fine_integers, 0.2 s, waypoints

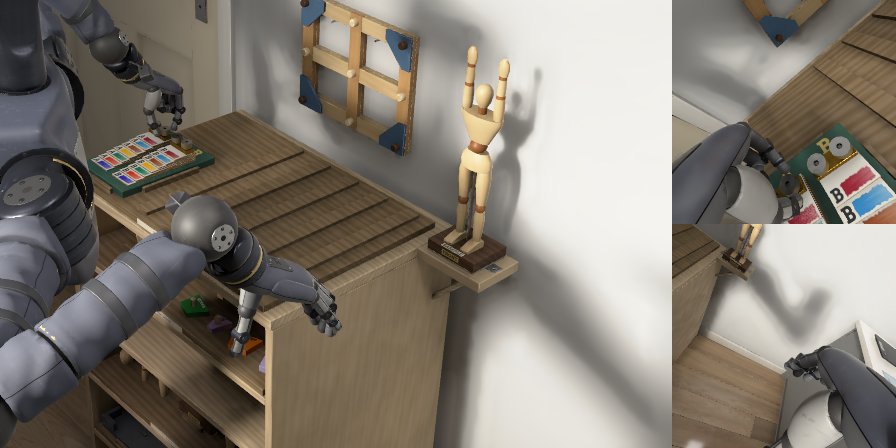R 340 -360 257, 0 0 -100, 94 34 0, 96, tips 15 -12 123, 21 106 124, 4 106 125, -13 107 122, -28 104 102. L 289 580 77, 0 -1 -100, -90 -44 0, 14, tips 16 -26 124, 15 -66 126, 7 -44 64, -10 -41 57, -22 -41 51. Base. Camera 126 -1454 1109, 21 82 -53, 97 -23 4
34039,-36015,25677,18005,25701,10,9600,1495,-1205,12306,2111,10565,12424,395,10632,12533,-1254,10668,12163,-2815,10435,10223,28902,57963,7700,26601,-16581,131,1390,1582,-2630,12433,1531,-6612,12553,684,-4427,6390,-965,-4113,5708,-2189,-4136,5115,0,0,0

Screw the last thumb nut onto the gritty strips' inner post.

34097,-35974,25675,18010,25710,7,9600,1492,-1200,12307,2113,10562,12425,393,10631,12533,-1256,10665,12164,-2816,10434,10224,28809,58103,7637,29514,-10758,76,1428,1590,-2643,12433,1530,-6642,12552,683,-4376,7006,-964,-4062,6072,-2191,-4026,5474,1,-11,2
